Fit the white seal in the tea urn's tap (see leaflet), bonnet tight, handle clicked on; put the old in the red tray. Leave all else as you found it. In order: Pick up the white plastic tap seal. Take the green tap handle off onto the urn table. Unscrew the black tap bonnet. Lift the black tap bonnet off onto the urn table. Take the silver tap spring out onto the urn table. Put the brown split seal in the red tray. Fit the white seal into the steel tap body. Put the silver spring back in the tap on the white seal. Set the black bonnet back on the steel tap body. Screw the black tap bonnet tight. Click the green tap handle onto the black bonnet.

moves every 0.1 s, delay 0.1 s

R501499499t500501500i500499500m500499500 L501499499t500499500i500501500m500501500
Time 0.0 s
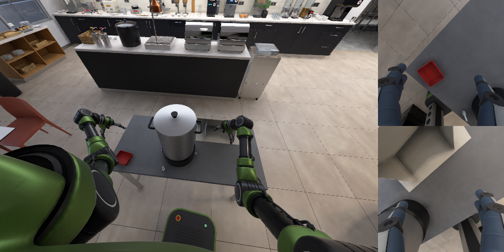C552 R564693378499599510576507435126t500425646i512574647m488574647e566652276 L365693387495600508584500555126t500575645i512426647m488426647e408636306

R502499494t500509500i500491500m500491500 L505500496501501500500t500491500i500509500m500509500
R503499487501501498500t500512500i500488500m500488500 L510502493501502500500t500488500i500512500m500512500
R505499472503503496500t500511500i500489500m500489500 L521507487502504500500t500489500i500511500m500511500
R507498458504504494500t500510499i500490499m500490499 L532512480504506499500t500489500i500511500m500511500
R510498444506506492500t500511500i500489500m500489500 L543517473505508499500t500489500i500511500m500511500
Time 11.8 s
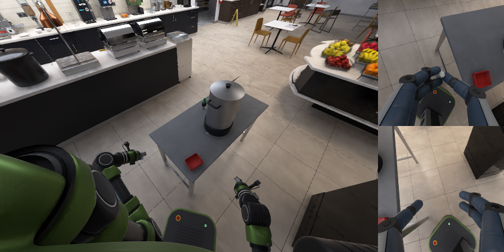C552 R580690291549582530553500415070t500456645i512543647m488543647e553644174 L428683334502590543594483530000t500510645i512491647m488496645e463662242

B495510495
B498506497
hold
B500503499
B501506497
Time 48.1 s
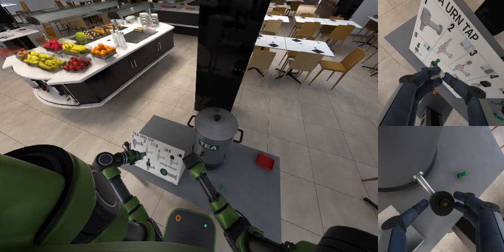C552 R522711325545589493551468420048t500467646i512532647m488532647e552663242 L428683334502590543594484530000t500510645i512491647m488496645e463662241

R500500499500499500500t500505500i500495500m500494500
R500500499500498500500
R500499499500497500500t500505500i500495500
R500499498500496500500t500501500i500499500m500499500
R500499498500490500500t500512496i500490497m500490497
R500500497500481500500t500524491i500481494m500481494
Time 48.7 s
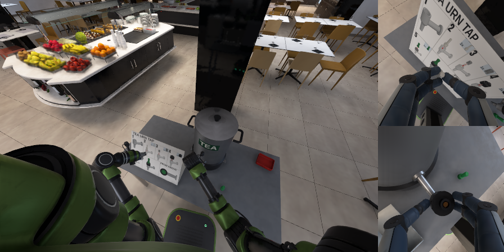C552 R522711325545589494553468422042t500470646i512530647m488528647e552663242 L428683334502590543594484530000t500510645i512491647m488496645e463662241

R501500496500463501500t500532486i500474491m500474491
R501499494500445501500
R502499493500433500500
R503499493500428500500m500475491
R504499494500426500500
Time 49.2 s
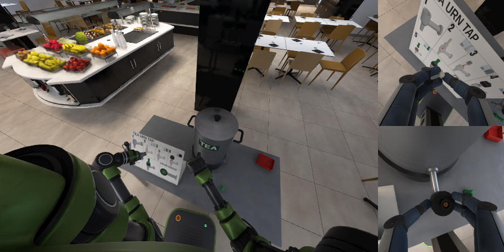C552 R522711324541589519587468463037t500473644i512528646m488526646e558664233 L428683334502590543594484530000t500510645i512491647m488496645e463662241

R504499495500426501500
R505499496500426501500
R505499497500427501500
R505499498500433500500
R504499498499443500500
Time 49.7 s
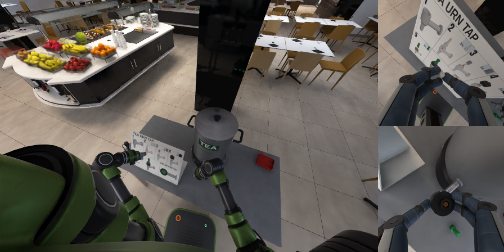C552 R522711324502589546574468559037t500473644i512528646m488526646e560664227 L428683334502590543594484530000t500510645i512491647m488496645e463662241

R503499498499463500500
R501499498499481500500
hold
hold
hold
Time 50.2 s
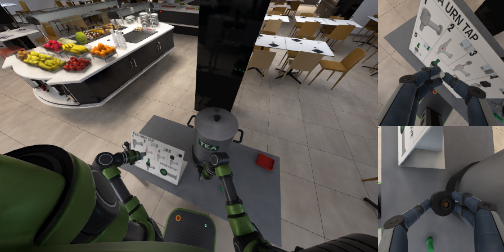C552 R522711323478589540534469589037t500474644i512528646m488527646e558664232 L428683334502590543594484530000t500510645i512491647m488496645e462662241

hold
R500499498500501499500t500515496i500487497m500487497
R500499498500503500500t500499500i500499500m500499500
R500499498500506500500t500499500i500501500m500501500
R499499498500511500500t500498500i500502500m500502500
R499499498500521500500t500497500i500503500m500503500
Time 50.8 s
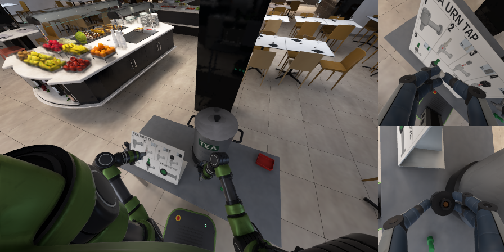C552 R523711324479589540536469588040t500472645i512530647m488529647e558664232 L428683334502590543594484530000t500510645i512491647m488496645e463662241

R498499499500532500500
R497500499500546500500
R496499500500557500500m500502500
R496499500501565500500t500499501
R496499500501567500500t500498501
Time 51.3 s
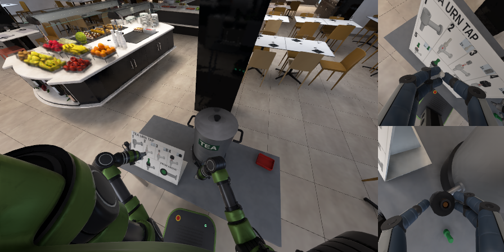C552 R522711324502589545574468560046t500469645i512532647m488531647e560664228 L428683334502590543594484530000t500510645i512491647m488496645e462662241

R496499501501568501500
R496499502501568501500
R497499503501568501500
R498500503501567501500
R499500503501561500500
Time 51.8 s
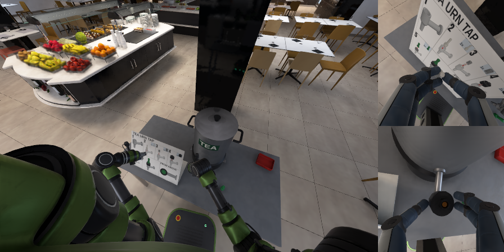C552 R522711325540589522590468470048t500467645i512532647m488532647e558664232 L428683334502590543594484530000t500510645i512491647m488496645e462662241

R499499502501552500500
R500499501501535500500
hold
hold
hold
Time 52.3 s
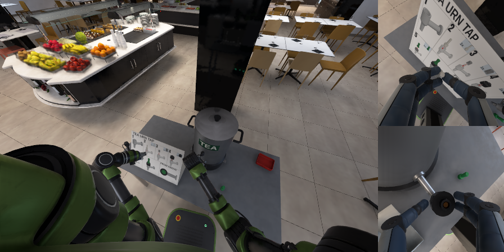C552 R522711325545589493551468420048t500467645i512532647m488532647e552663242 L428683334502590543594484530000t500510645i512491647m488496645e463662241

hold
R500499499
Rt500505500i500495500m500494500
R500499499500499500500
R500499499500498500500t500505500i500495500
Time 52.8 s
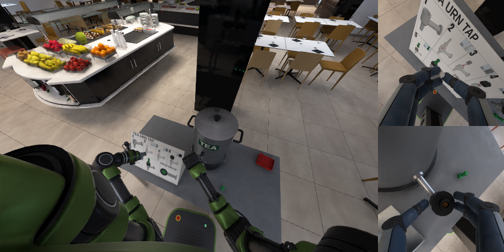C552 R522711325545589493551468420044t500469646i512531647m488530647e552663242 L428683334502590543594484530000t500510645i512491647m488496645e463662241

R500500498500497500500t500500499i500500499m500494500
R500500498500493500500t500511497i500491498m500491498
R500499498500486500500t500523492i500481495m500482495
R500499497500472500500t500532487i500474492m500476491
R501499495500453500500
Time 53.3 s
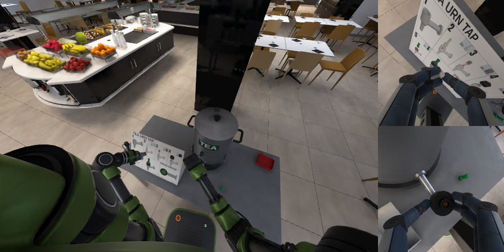C552 R522711325545589498559468426038t500472645i512528646m488526647e552663241 L428683334502590543594484530000t500510645i512491647m488496645e463662241

R501499494500438500500t500526490i500478493m500479492
R502499494500430501500t500527489i500477493m500478492
R503499494500427501500t500530488i500475492m500475491
R504499495500426500500
R504499496500426500500
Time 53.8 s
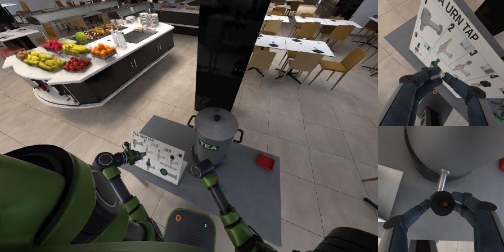C552 R522711324529589535595468503037t500473644i512528646m488526646e560664229 L428683334502590543594484530000t500510645i512491647m488496645e463662241

R505499496500426500500m500476491
R505499497499430500500
R504499498499437500500
R503499498499453500500
R502499498500472500500
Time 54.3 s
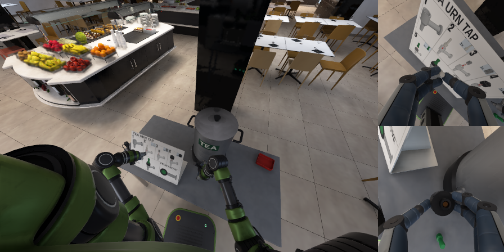C552 R522711324485589543548468582037t500473644i512528646m488526646e559664229 L428683334502590543594484530000t500510645i512491647m488496645e462662241

hold
hold
hold
hold
R500499498500502499500t500523492i500480494m500481494
R500499498500503499500t500508498i500493499m500493499
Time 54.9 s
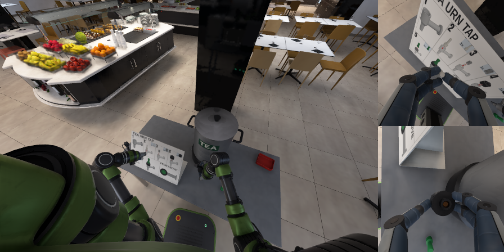C552 R523711324478589540533469589037t500474644i512528646m488526646e558664233 L428683334502590543594484530000t500510645i512491647m488496645e463662241

R499499498500506500500t500499500i500501500m500501500
R499499498500510500500t500498500i500502500m500502500
R498499498500521500500t500497500i500503500m500502500
R498499499500532500500t500497500m500502500
R497500499500547500500
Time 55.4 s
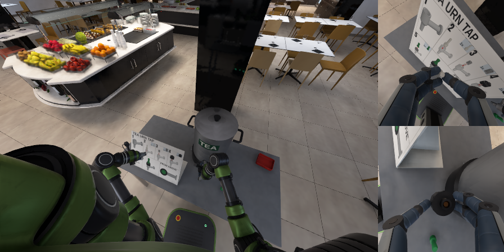C552 R522711324483589542543469585043t500471644i512531647m488530647e559664231 L428683334502590543594484530000t500510645i512491647m488496645e462662241

R497499500500558500500
R496499500500565500500t500499500m500502499
R496499501501567500500t500498501
R496499502501568501500
R496500503501568501500m500501500
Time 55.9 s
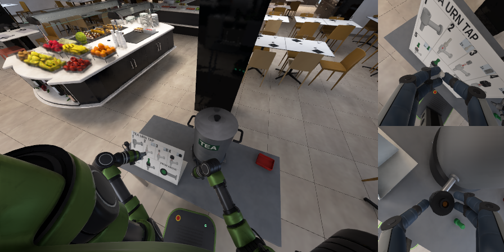C552 R522711324520589540591468526047t500468645i512532647m488532646e560664228 L428683334502590543594484530000t500510645i512491647m488496645e462662242

R497499503501568501500
R498499503501566500500
R499499502501561500500
R499499502501552500500
R499499501501535500500t500499500
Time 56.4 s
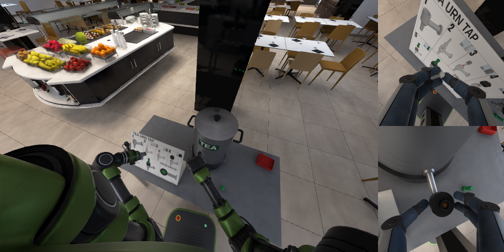C552 R522711325545589506573468439048t500467645i512532647m488533646e555664238 L428683334502590543594484530000t500510645i512491647m488496645e463662241

hold
hold
hold
hold
hold
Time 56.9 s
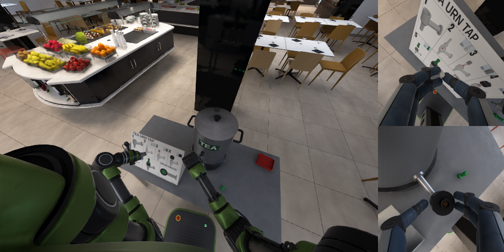C552 R522711325545589493551468420049t500466645i512532647m488533646e552663242 L428683334502590543594484530000t500510645i512491647m488496645e463662241

R501500499t500505500i500495500m500495500
R501500499500498500500
Rt500505500i500495500
R500499498500496501500t500502500i500500499m500495500
R500499498500490501500t500501500i500499500m500500501
R500499497500481500500t500512496i500490497m500492498
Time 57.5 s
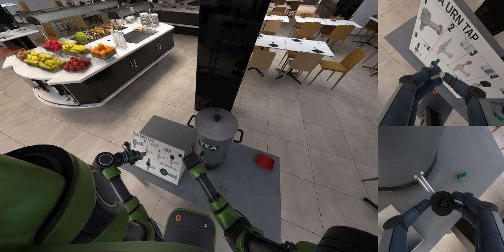C552 R522711325545589494553468421042t500470646i512530647m488528647e552663242 L428683334502590543594484530000t500510645i512491647m488496645e463662241

R501500496500462500500t500524492i500480495m500483495
R501500494500445500500t500532486i500473491m500475491
R502499493500433500500t500530488i500475492
R503499493500428501500t500530488i500475492
R504499494500426501500m500476492
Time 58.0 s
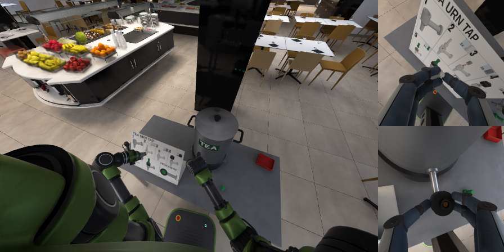C552 R522711324541589519587468463037t500473644i512528646m488526646e558664233 L428683334502590543594484530000t500510645i512491647m488496645e463662241

R504499495500426501500
R505499496500426500500
R505499497500427500500
R505499497500433500500
R504499498500443500500
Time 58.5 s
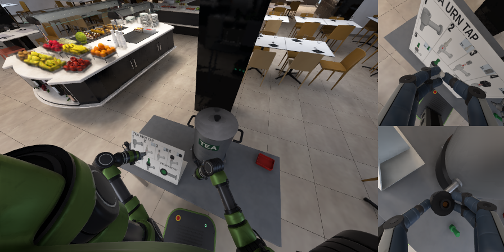C552 R522711324502589546574468560037t500473644i512528646m488526646e560664227 L428683334502590543594484530000t500510645i512491647m488496645e463662241

R503499498499463500500
R501499498499481500500
hold
hold
hold
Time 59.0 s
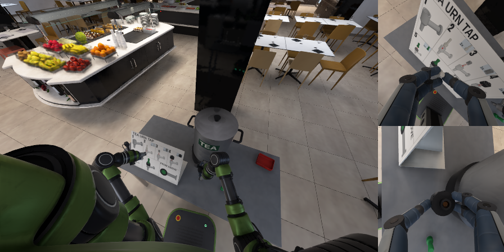C552 R522711323478589540534469589036t500474644i512528646m488526646e558664233 L428683334502590543594484530000t500510645i512491647m488496645e462662241

hold
R500499498500501500500t500515496i500486497m500487497
R500499498500503500500t500499500i500499500m500499500
R500499498500506500500t500499500i500501500m500501500
R499500498500511500500t500498500i500502500m500502500
R498500498500521499500t500497500i500503500m500503500
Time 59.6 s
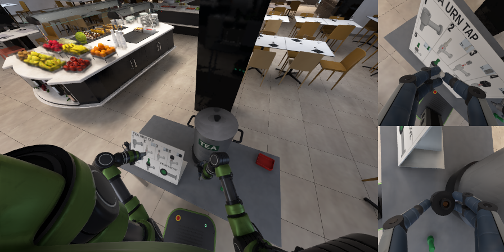C552 R523710324479589540537469588041t500472645i512530647m488529647e558664233 L428683334502590543594484530000t500510645i512491647m488496645e462662241

R498500499500532499500
R497499499500547500500
R497499500501558500500m500501500
R496499500501565500500t500499501m500501500
R496499500501567501500t500498501
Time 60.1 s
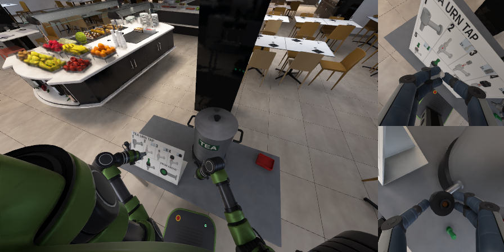C552 R522711324507589544579468552046t500469645i512532647m488531647e560664228 L428683334502590543594484530000t500510645i512491647m488496645e462662241

R496499502501567501500
R496499503501568501500
R497499503501568501500
R497499503501567501500
R499499503501561500500
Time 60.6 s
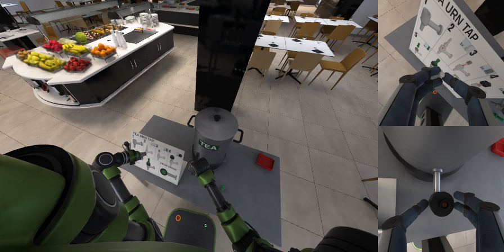C552 R522711325541589518586468462048t500467646i512532647m488532647e558664232 L428683334502590543594484530000t500510645i512491647m488496645e463662241

R499499502501552500500
R500499501501535500500
hold
hold
hold
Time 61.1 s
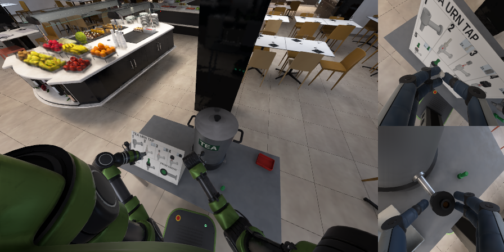C552 R522710325545589493551468420048t500467646i512532647m488532647e552663242 L428683334502590543594484530000t500510645i512491647m488496645e463662241

hold
hold
R500500499500499500500t500505500i500494500m500495500
R500500499500498500500
R500500498500497500500t500505500m500495500
R500499498500496500500t500501500i500500499m500494500
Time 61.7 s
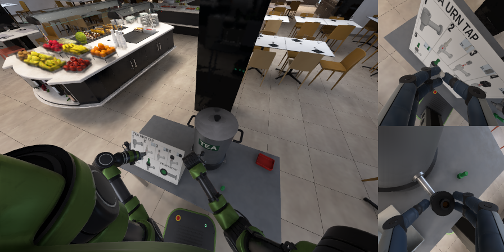C552 R522710325545589493551468420043t500470646i512530647m488529647e552663242 L428683334502590543594484530000t500510645i512491647m488496645e463662241

R500499498500490500500t500512497i500490498m500491498
R500500497500481500500t500524491i500481494m500483494
R501500496500463500500t500526490i500479494m500481494
R501499494500445500500t500522492i500481495m500483495
R502499493500433501500i500481495m500482495
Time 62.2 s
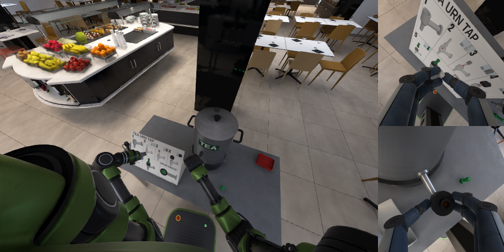C552 R522711325545589503567468433038t500473645i512528646m488527646e554663238 L428683334502590543594484530000t500510645i512491647m488496645e463662241

R503499493500428501500t500525491i500478494m500480494
R504499494500426501500t500528489i500476493m500478493
R504499495500426500500t500531486i500474491m500476491
R504499496500426500500
R505499497500427500500t500531487
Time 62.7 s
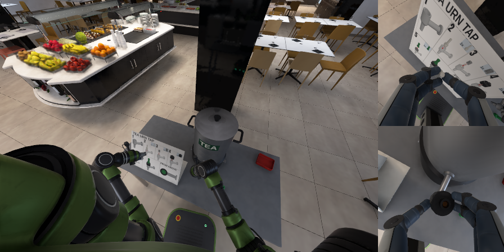C552 R522710324521589541592468523037t500473645i512528647m488526646e561664227 L428683334502590543594484530000t500510645i512491647m488496645e463662241

R505499498499433500500
R504499498499443500500
R502499498499463500500
R501499498500481500500
hold
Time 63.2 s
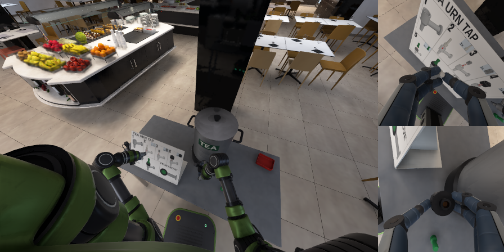C552 R523710324480589541539469587037t500473644i512528647m488526646e558664232 L428683334502590543594484530000t500510645i512491647m488496645e462662241

hold
hold
hold
R500499498500501500500t500516495i500486496m500487496
R500499498500503500500t500499500i500499500m500499500
R499499498500506500500t500498500i500501500m500501500
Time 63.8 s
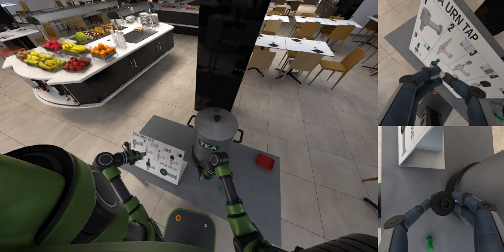C552 R523710324478589540533468589037t500473644i512528647m488527646e558664233 L428683334502590543594484530000t500510645i512491647m488496645e462662241

R499499498500511500500t500497500i500502500m500502500
R498499498500521500500t500497500i500503500m500503500
R498500499500532500500
R497500499500546500500
R497499500500557500500
